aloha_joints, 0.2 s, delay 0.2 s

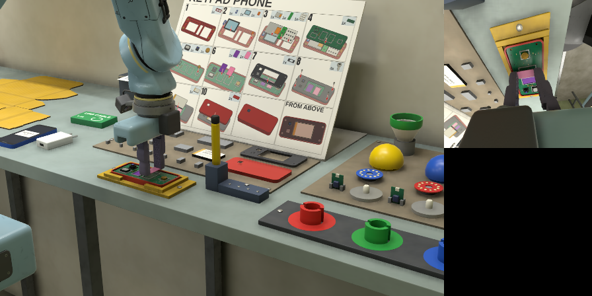R joints 42 34 29 128 -46 30 100, 429 -127 29, 0 0 -100, -100 0 0, 25. Torso joints 525. Base. Camera -332 -830 421, 76 56 -34, 59 -81 -2
[0.741, 0.598, 0.513, 2.243, -0.802, 0.528, 1.746, 0.35, 0.525, 0.000, 0.000, 0.000]

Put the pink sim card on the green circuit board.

[0.736, 0.600, 0.505, 2.250, -0.806, 0.517, 1.755, 0.34, 0.525, 0.000, 0.000, 0.000]
